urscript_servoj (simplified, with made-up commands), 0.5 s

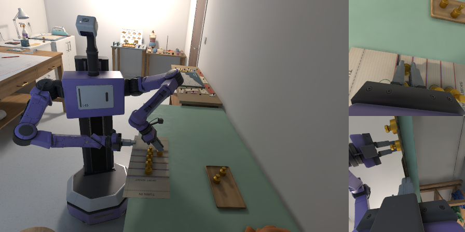R joints 64 23 69 114 127 -38 -139, 344 181 7, 31 95 0, 1 0 -100, 0. L joints 126 42 44 118 45 107 104, 479 295 48, 21 57 -79, 94 -34 0, 17. Torso joints 612. Base. Camera 1341 -47 715, -81 38 -45, 37 92 11
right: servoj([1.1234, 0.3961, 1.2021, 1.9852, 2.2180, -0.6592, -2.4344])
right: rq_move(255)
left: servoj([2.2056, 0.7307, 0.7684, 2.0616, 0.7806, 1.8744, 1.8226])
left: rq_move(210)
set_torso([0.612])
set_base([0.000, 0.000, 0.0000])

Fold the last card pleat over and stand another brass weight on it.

right: servoj([1.1140, 0.3925, 1.2003, 1.9783, 2.2256, -0.6699, -2.4377])
left: servoj([2.2815, 0.7767, 0.7579, 2.2155, 0.7751, 1.9391, 1.8650])
left: rq_move(253)
set_base([0.000, 0.000, 0.0004])
